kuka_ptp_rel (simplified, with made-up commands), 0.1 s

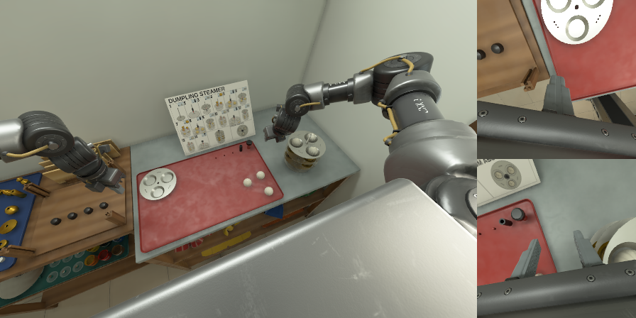R joints 88 49 -115 104 -54 -32 -33, 565 -379 157, 43 -12 -89, -13 -99 7, 52. L joints 95 34 -115 99 -67 1 -55, 521 267 187, 0 0 -100, -50 -87 0, 0. Torso joints 859. Base. Head -22 54. Camera 117 -28 745, 54 -22 -81, -37 -93 0

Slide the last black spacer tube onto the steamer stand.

R: PTP_REL {A1 -1.08, A2 -3.85, A3 -0.26, A4 -1.78, A5 -1.75, A6 -3.00, A7 6.41}
L: PTP_REL {A1 0.00, A2 0.03, A3 0.00, A4 0.07, A5 0.01, A6 -0.04, A7 0.03}
L: GRIP(0.5)
